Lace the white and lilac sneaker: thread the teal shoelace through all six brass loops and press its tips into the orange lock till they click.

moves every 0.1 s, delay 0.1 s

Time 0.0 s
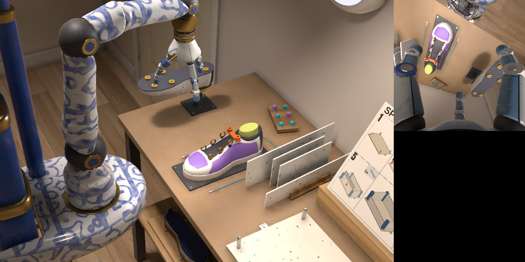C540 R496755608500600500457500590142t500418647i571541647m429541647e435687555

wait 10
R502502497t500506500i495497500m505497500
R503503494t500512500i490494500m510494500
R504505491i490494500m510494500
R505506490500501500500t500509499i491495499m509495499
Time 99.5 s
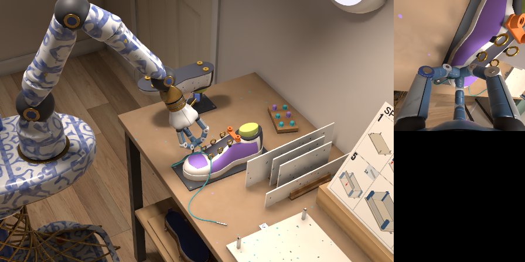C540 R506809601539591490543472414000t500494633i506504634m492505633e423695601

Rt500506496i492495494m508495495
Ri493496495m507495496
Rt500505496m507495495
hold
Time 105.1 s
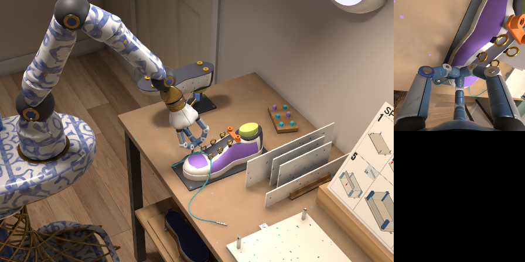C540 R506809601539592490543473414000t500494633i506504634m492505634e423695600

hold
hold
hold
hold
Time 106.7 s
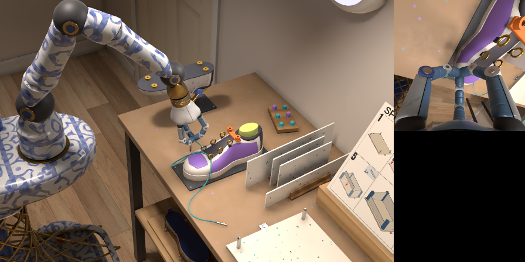C540 R503805603521598501549490413000t500494633i506504634m492505634e424695594

R482476520514496521500i489493490m511493491
R477472528513496519500t500509493i488493489m512492490
R472470534512497517500t500510492i487492488m513492489
R468468540510497515500e493496503
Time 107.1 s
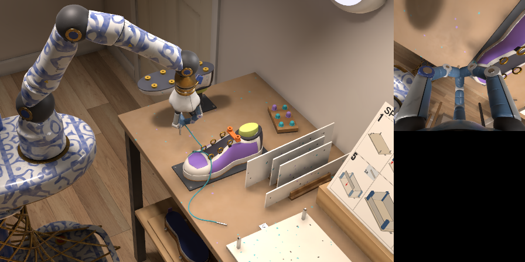C540 R494794612493598518552519417000t500494633i506504634m492505633e426697590

R466468544509497513500e490495505
R467469543508498512500
R469472539507498511500
R473475533505499508500
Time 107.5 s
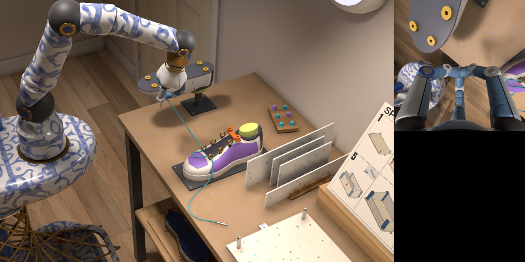C540 R479781629476593528550537422000t500494633i505504634m492505633e421694592

R478479527504499505500
R483484520
R489489513
R494495506t500509494i489493490m511493491
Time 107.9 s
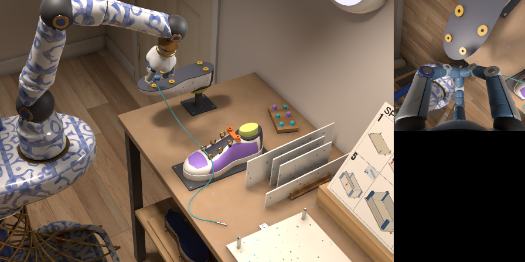C540 R471773639471590531549542424000t500494633i505504634m492505633e416692596

R498498502t500506495i492495493m508495494
R500500500501500501500t500505496i493496494m507495495
R500500500
R500500500500500501500
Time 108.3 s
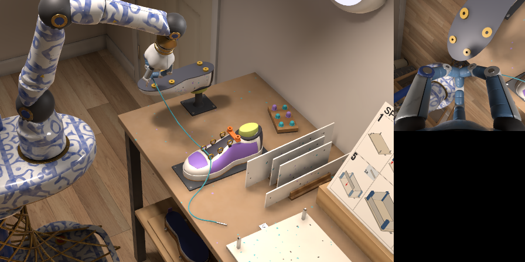C540 R470772640470590532548543424000t500494633i506504634m492505633e414691597

hold
hold
hold
hold
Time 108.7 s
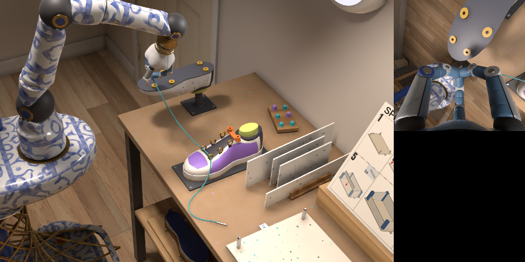C540 R470772640469590532548543424000t500494633i506503634m492505633e415691597

hold
hold
R500510492497500497500
R501522484493500493500
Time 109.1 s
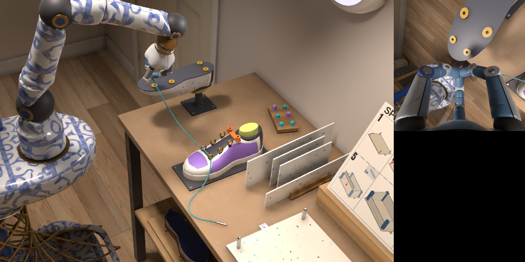C540 R470773640470590532548543424000t500494633i506503634m492505633e415691597

R501532476490500491500t500506496
R501537472488500489500t500507496i492495493m509494494
R502541469486500488500t500508495i490494492m510494493
R502543469486500487500t500509494i489494491m511493492
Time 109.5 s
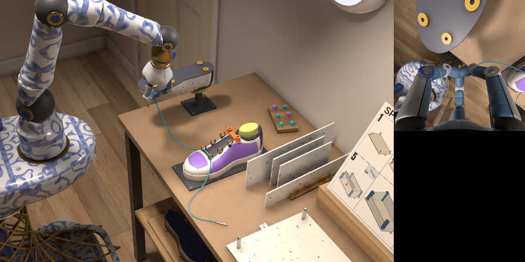C540 R471787629482597518553525419000t500494633i506504634m492505634e412690597

R503544472488500488500t500509493i488493489m512492490
R503542476490500490500t500510492i487492488m513491489
R505539483492500493500
R507536489495500496500
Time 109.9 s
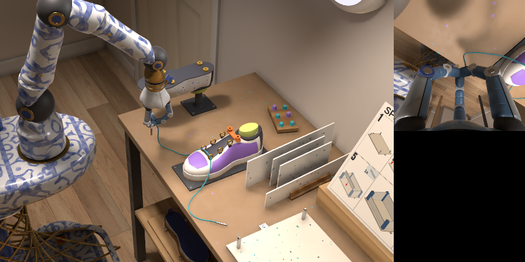C540 R473805618497600503555504417000t500495633i505504634m493505634e413691598

R510533493e528512492
R513530495
R515526495
R515522495
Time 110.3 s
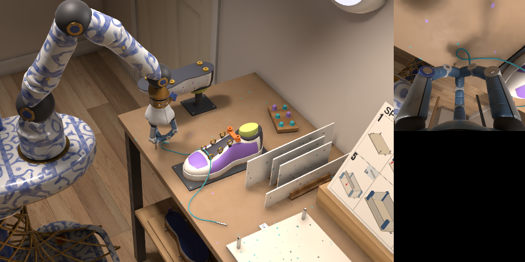C540 R477819615499600501555501417000t500495633i505504634m493505634e425696595

R514517495
R512512496m513492489
R507506498t500505494i492495491m508494492
Rt500495498i502501496m499500496
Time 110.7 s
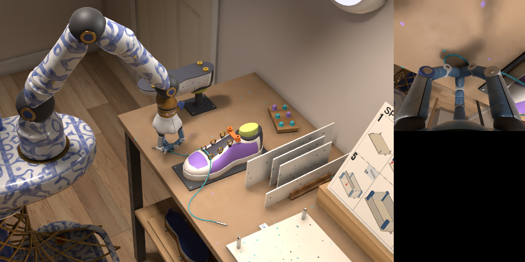C540 R483826613499600500555501417000t500495633i506504634m493505634e433701594

R500500500t500488501i509505499m493503499
Rt500487501i511506500m492504500
Rt500490501i509505501m492504502
Rt500497500i504503501m496502501
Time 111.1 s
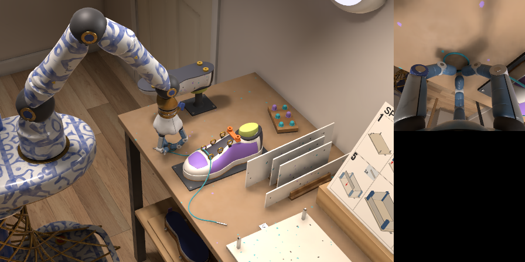C540 R483826613499600500555501417016t500483633i513508632m487508632e434701594

Ri501501500
Rt500501500
hold
hold
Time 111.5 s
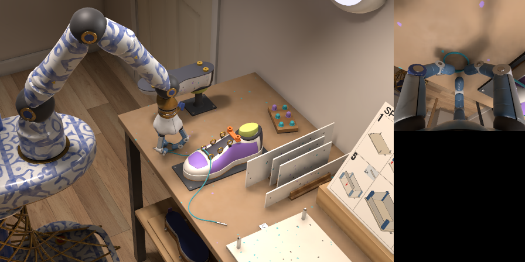C540 R483826613499600500555501417020t500482633i516509632m484509633e434701594

hold
hold
hold
hold
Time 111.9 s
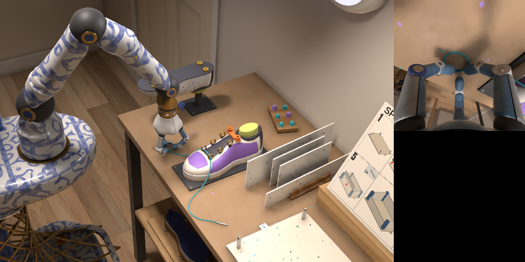C540 R483826613499600500555501417020t500482633i516509632m484509633e434701594

hold
hold
hold
hold
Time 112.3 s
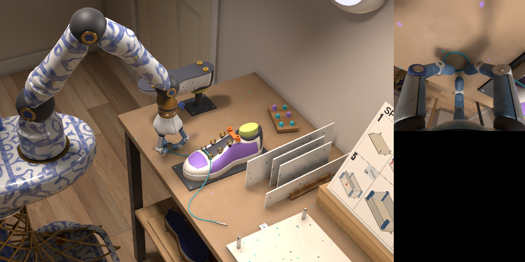C540 R483826613499600500555501417020t500482633i516509632m484509633e434701594

hold
hold
hold
hold
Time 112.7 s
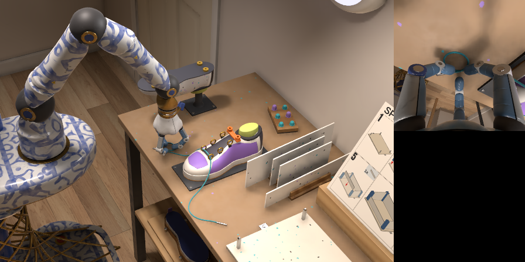C540 R483826613499600500555501417020t500482633i516509632m484509633e434701594

hold
hold
hold
hold
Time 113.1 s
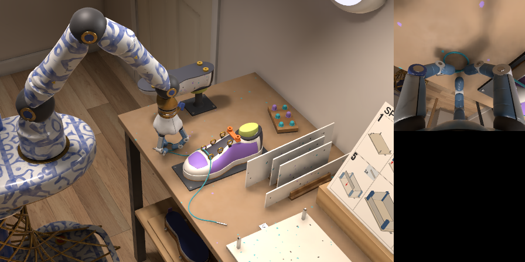C540 R483826613499600500555501417020t500482633i516509632m484509633e434701594

hold
hold
hold
hold
